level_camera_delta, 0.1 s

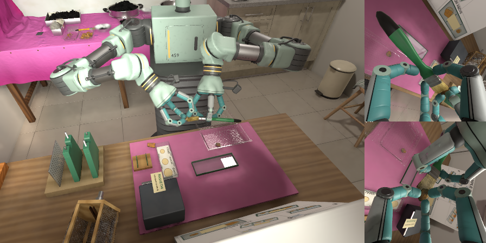R 20 487 548, 70 64 -31, 19 -59 -79, 17, tips 0 -18 132, 14 7 133, -14 8 132. L 89 502 559, -7 86 -50, -2 -50 -86, 31, tips 0 25 132, 19 -11 131, -20 -13 132. Base. Camera 688, 1 67 74, 100 -1 0

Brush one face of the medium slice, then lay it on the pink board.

R500500500500500500485t500503498i499499499m501498498 L506505497500500500485t500493497i501503500m501506499 B500500500
